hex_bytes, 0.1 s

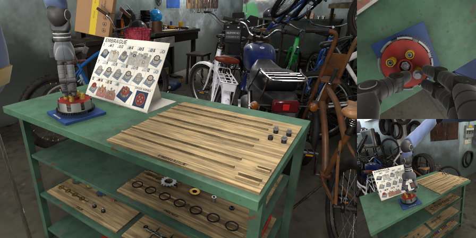R -411 288 1025, 0 100 1, 31 1 -95, 18, tips 0 -21 177, 15 20 178, -15 20 178. Base. Camera 403, 0 37 93, 100 0 0

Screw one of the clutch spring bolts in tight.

7FA7F87F68117EA583E06800800800800800800800800800800800800
